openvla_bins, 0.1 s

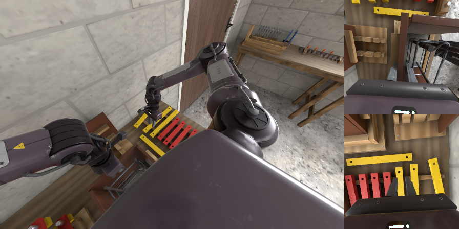R -132 60 754, -16 74 65, -77 -51 38, 21. L -222 215 472, 0 60 80, 77 51 -38, 21. Base. Camera 756, 0 -60 -80

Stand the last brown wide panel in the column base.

128 128 128 128 128 128 48 128 123 122 128 128 128 48 128 128 128
